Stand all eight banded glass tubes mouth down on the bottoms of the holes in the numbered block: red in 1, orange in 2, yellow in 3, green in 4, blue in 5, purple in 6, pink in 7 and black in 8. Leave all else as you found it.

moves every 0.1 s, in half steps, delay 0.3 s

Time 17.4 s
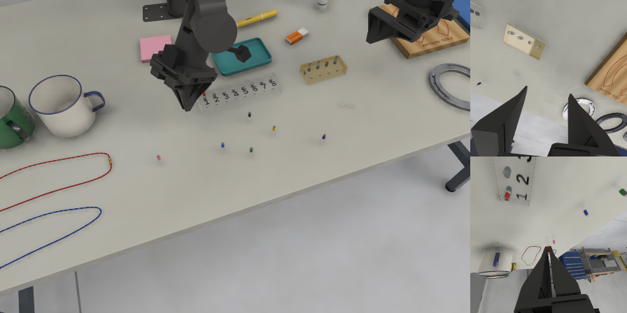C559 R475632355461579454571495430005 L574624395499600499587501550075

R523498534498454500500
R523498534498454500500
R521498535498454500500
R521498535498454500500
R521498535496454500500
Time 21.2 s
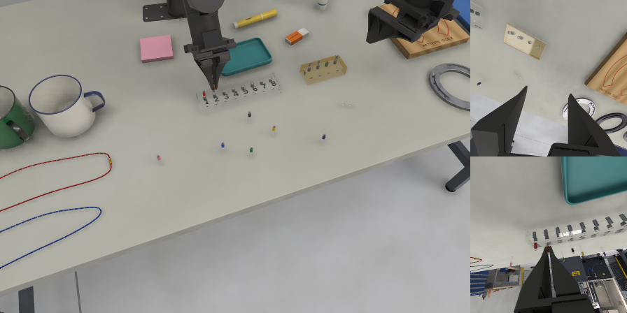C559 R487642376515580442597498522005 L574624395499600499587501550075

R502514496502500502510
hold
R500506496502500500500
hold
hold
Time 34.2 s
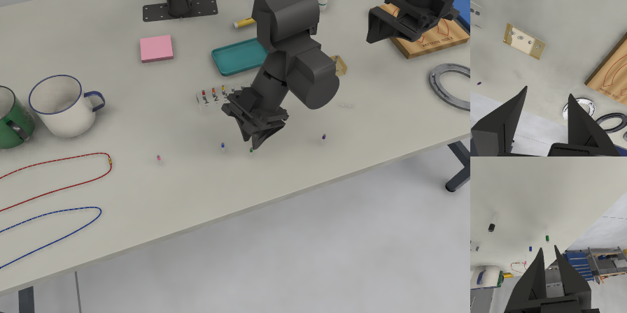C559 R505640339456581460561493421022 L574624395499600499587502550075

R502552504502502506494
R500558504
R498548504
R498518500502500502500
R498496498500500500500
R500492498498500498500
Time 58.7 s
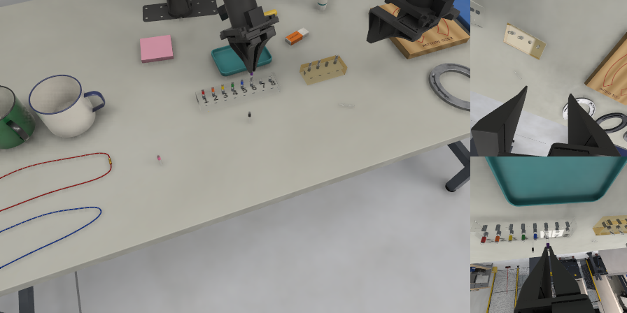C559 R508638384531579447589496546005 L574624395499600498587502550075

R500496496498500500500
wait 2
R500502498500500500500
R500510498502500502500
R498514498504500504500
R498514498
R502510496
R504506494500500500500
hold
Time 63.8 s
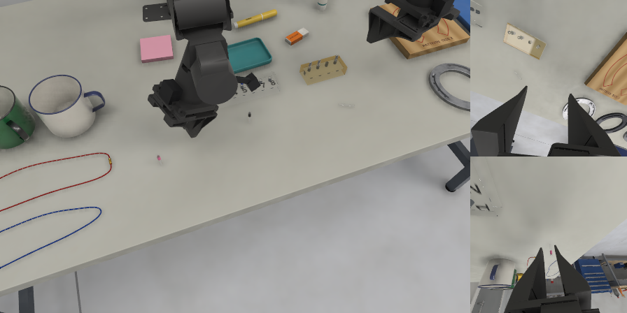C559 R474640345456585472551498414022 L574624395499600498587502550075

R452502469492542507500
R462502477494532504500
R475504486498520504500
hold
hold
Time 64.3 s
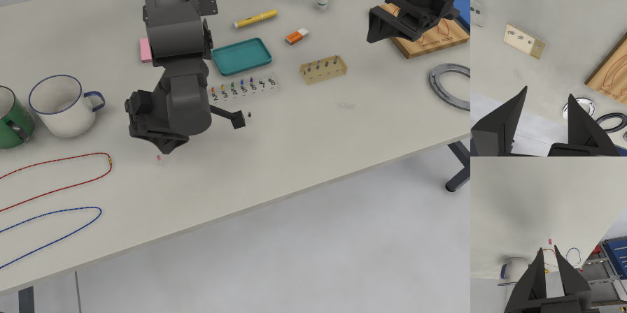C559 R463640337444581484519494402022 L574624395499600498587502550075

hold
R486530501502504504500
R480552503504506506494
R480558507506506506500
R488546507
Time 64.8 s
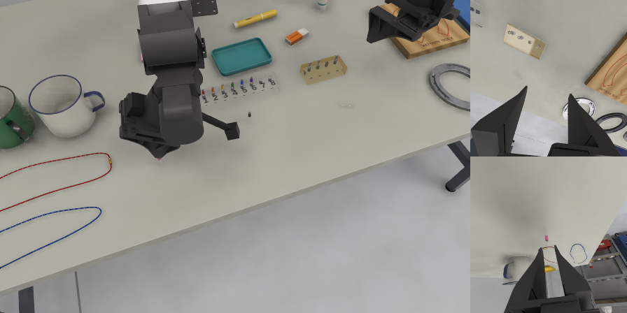C559 R460640335442581488511493401022 L574624395499600498587502550075

R498516502502500500500
R504494498498498498500
R504490500
hold
hold
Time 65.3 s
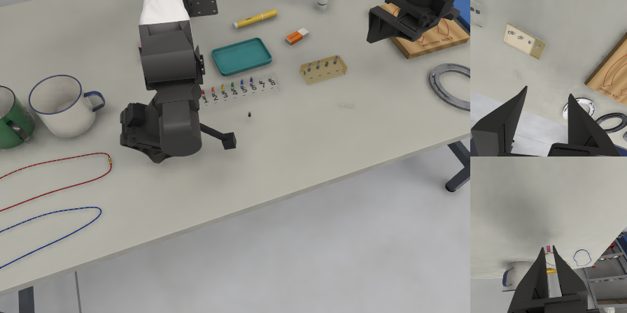C559 R459646335441580490509494401016 L574624395499600498587502550075

R502490500498500500490
hold
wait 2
R504476506498496500500
R509452515500490500500
R520428525500480500500
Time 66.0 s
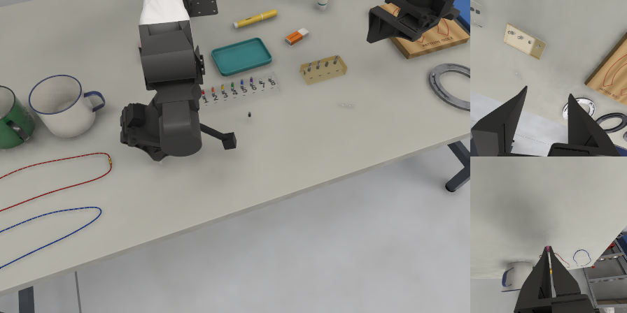C559 R459646335441580490510494401005 L574624395499600498587502550075

R534412526498468498500
R544422529496460498500
R547448533496456498500
R545476539498454500500
R543490541500454500500
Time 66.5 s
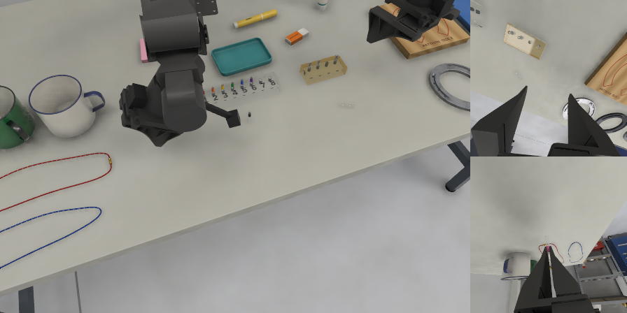C559 R462635338443580482522494403005 L574624395499600498587502550075

R543494541498454500500
R545494541498454500500
R545494541498454500500
R545496539498454500500
R545496541498454498500
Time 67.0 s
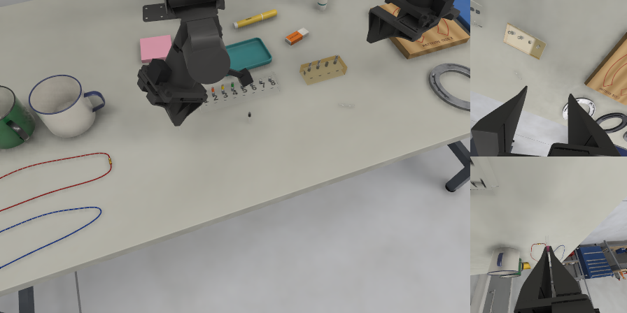C559 R472632346451580464553494415005 L574624395499600498587502550075

R545496541498454498500
R545496539498456500500
R545498539498454500500
R545498541498454500500
R543498541498454500500
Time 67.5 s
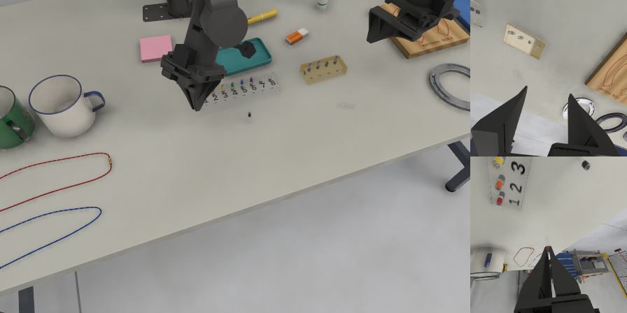C559 R481631354466580450577494437005 L574624395499600498587502550075

R543498541496454500500
R543498539496454500500
R543498541498454500500
R543498541498454500500
R543496541498454500500
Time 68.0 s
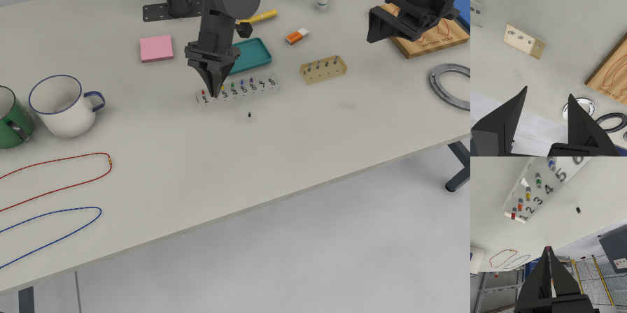C559 R490632363483579441594494465005 L574624395499600498587502550075

R543498541498454500500
R545498543498454500500
R543498543498454500500
R543498543496454500500
R543500543496454498500
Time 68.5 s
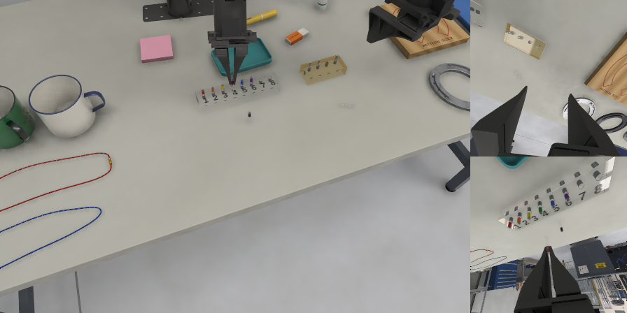C559 R498632371503579438600495498005 L574624395499600498587502550075

R543508545498454500500
R541520545498454500500
R537530541498458500500
R535534536498462500500
R528528528498470498500
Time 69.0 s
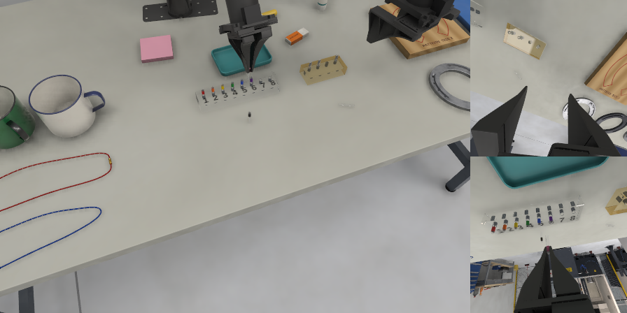C559 R507632380522578442595496531005 L574624395499600498587502550075

R522518520498478498500
R513512513498486498500
hold
R504500504
R502498498500500500500
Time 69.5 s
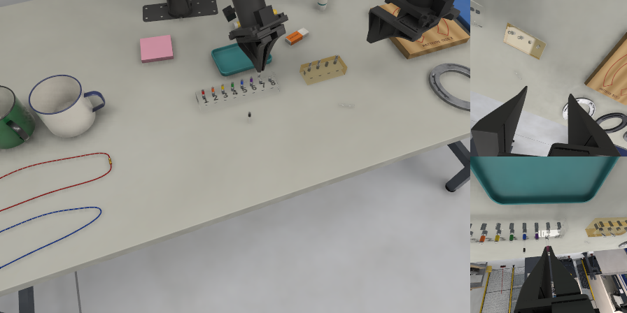C559 R513638386535578448586496551005 L574624395499600498587502550075

R502496498
R502496498
hold
R504496498498500500500
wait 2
R506494496500504496500
R508492493499506492500
R510490493
R508492495
R504494496
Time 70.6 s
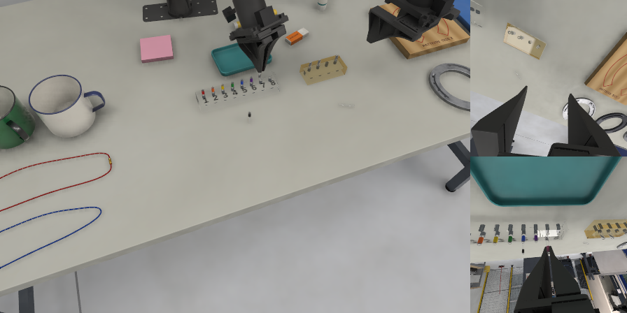C559 R513639386535578448586496551005 L574624395499600498587502550075

R504496498498500498500
R504496500
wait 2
R500506500502500502500
R500514502504500504500
R500518502
R498516500504500504500
R502512498502500502500
R506512496
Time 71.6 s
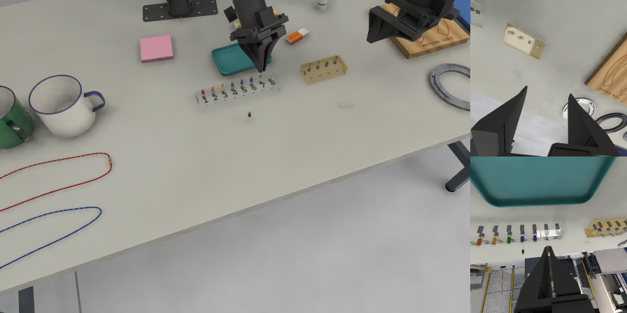C559 R514639386535578448587495550005 L574624395499600498587502550075

hold
R502506496500500500500
hold
hold
R500506498500500502500
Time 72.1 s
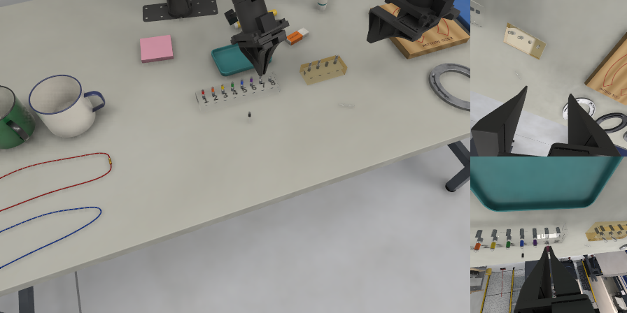C559 R514642386534579449587495550005 L574624395499600498587502550075

R498512498502500502500
R500516498
R502518496502500502500
R500518496504500504500
R500518498504500504510
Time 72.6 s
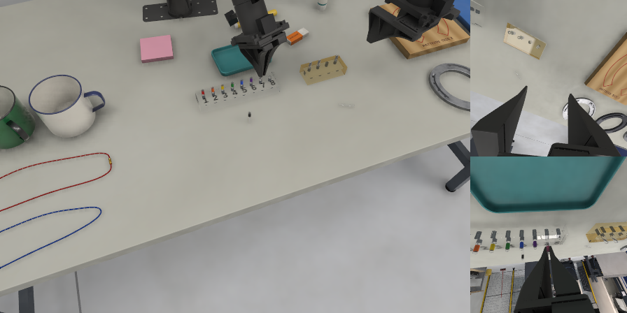C559 R514642386534579449587495550005 L574624395499600498587502550075

R502512498
hold
hold
hold
hold
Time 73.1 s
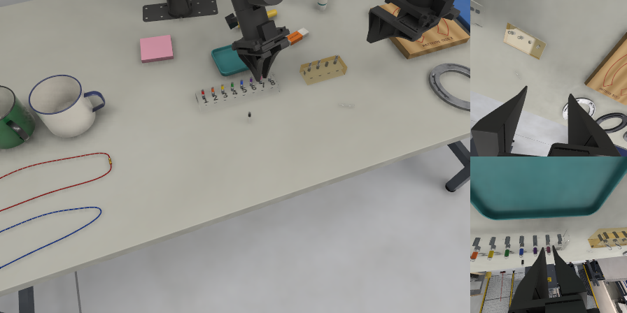C559 R514645386532581451587495549015 L574624395499600498587502550075

R504466494498500498507
R503438492498502498500
R499442488502512500500
R495466484506524500500
R495486480510536499500
R496496478514544501500
R496500478516548501500
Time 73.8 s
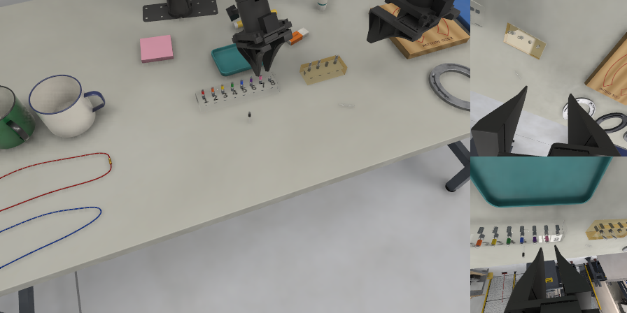C559 R513639385530582452588495546022 L574624395499600498587502550075

R494502478516550503500
R494502478512550503500
R494502476510550503500
R494500474508550503500
R494500474508550503500
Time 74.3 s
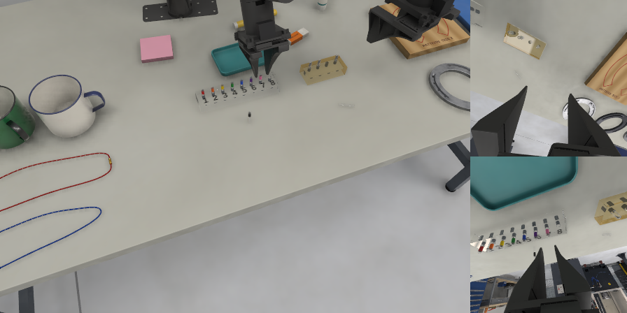C559 R513638381515587453598492515022 L574624395499600498587502550075

R492500473506550504500
R490502473504552504500
R490502471500552506500
R490500469498552506500
R488500467497550508500
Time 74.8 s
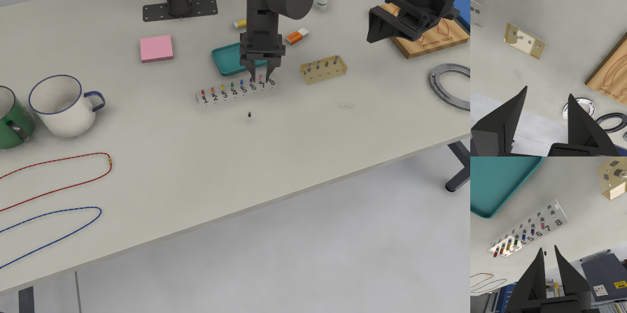C559 R512638377497590456598493479022 L574624395499600498587502550075

R488502469495550508500
R486504467493550509500
R484504467493550509500
R484506467491548509500
R482508467491550509500
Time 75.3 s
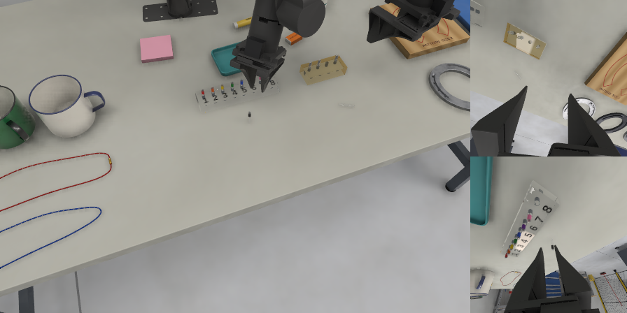C559 R510639371477589460583496445022 L574624395499600498587502550075

R482510467489550509500
R482510467489550509500
R486508469489550509500
R488506473490546507500
R493506480492534505500
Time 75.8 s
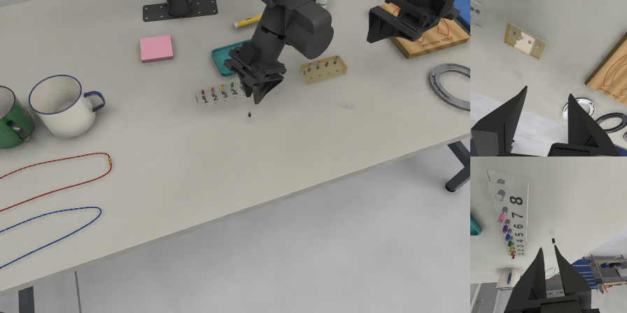C559 R507640365459584465559496419022 L574624395499600498587502550075

hold
hold
hold
R488524495502504506500
R482544495503506508494
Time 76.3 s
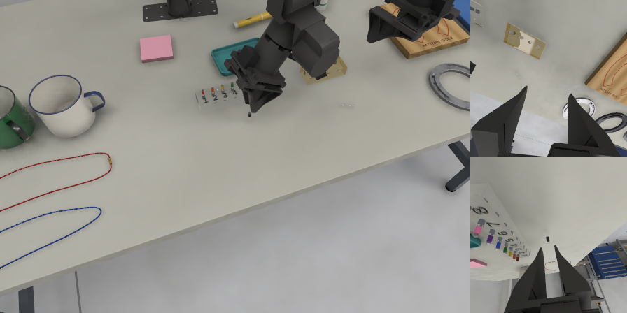C559 R505641361449581473537492407022 L574624395499600498587502550075

R482546497503506508500
R488534499
R498512500500500502500
R504496500500498500500
R502494500500498500500
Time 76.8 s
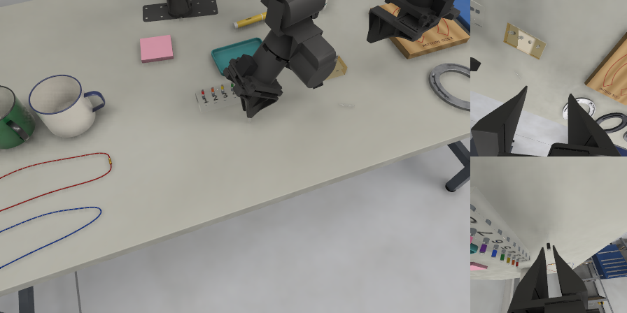C559 R504646361446580474535494407016 L574624395499600498587502550075

hold
R502494498
hold
R502494498498500498490
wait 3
R502490500498498500497
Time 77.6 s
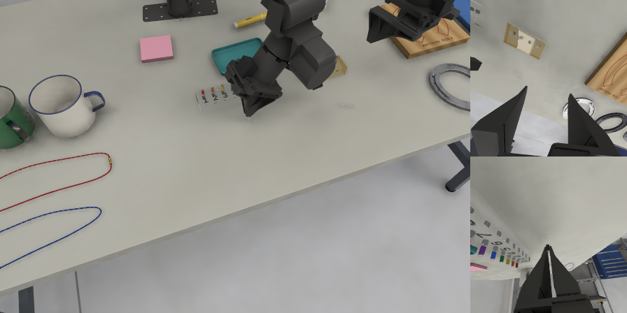C559 R504646361447580474536494407005 L574624395499600498587502550075

R504460500498492500500
R506428504496484500500
R511410509494472500506
R513414517494464500500
R514438523496458500500
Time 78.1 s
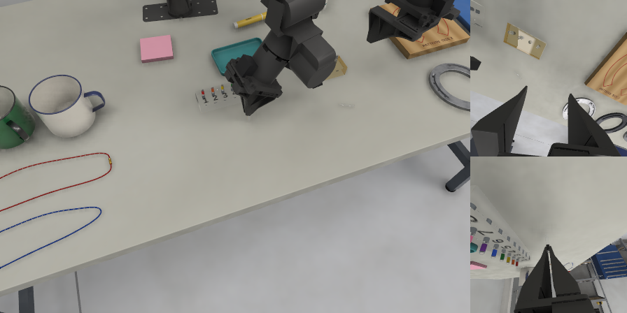C559 R504644361447580474538495408005 L574624395499600498587502550075

R512466529500454500500
R510488529502452500500
R512496527500452500500
R514496525498454500500
R516494525498454500500
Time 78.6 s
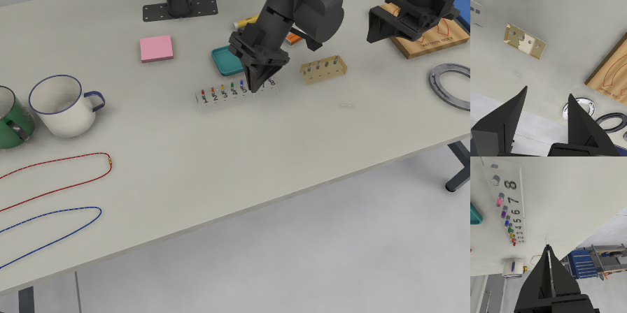C559 R507631365456580459562493421005 L574624395499600498587502550075

R516494525498452498500
R516496525498452498500
R514498527498452500500
R516498527498454500500
R516498527498452500500
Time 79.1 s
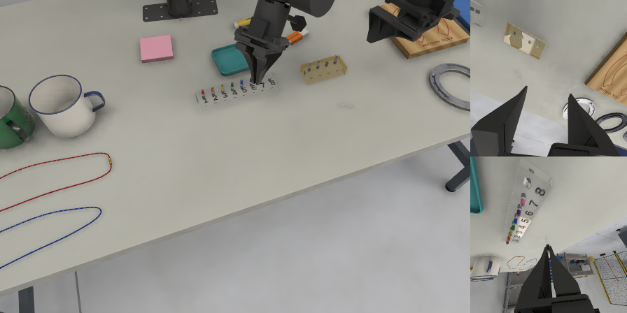C559 R510631370472580446585494447005 L574624395499600498587502550075

R516496527498454500500
R516496527498452500500
R516498527498452498500
R514498527498452498500
R516498527498452498500
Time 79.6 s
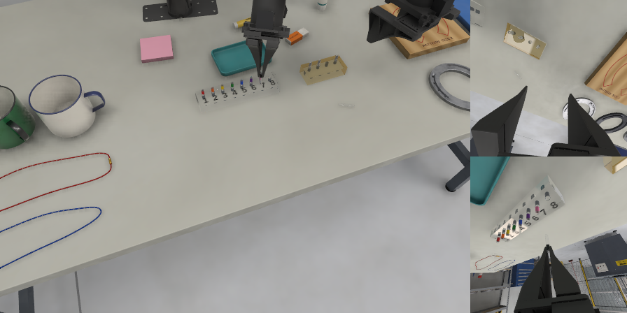C559 R512631375491579439597495478005 L574624395499600498587502550075

R516498527498452500500
R516498527498452500500
R512500527496454500500
R510502525496456498500
R510512525496456498500
